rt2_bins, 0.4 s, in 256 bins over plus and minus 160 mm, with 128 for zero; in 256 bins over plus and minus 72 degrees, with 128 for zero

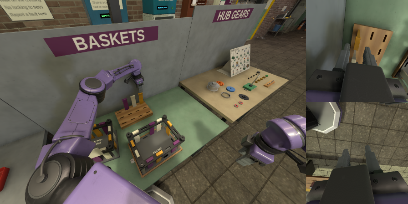R 410 -234 1051, 0 0 -100, 97 -25 0, 38. L 661 425 994, 9 -2 -100, -54 -84 -3, 34. Base. Camera 124 36 1510, 63 31 -71, 45 -90 0

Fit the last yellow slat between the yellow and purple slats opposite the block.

0 128 128 128 128 128 128 152 129 128 115 128 128 128 163 128 128 128
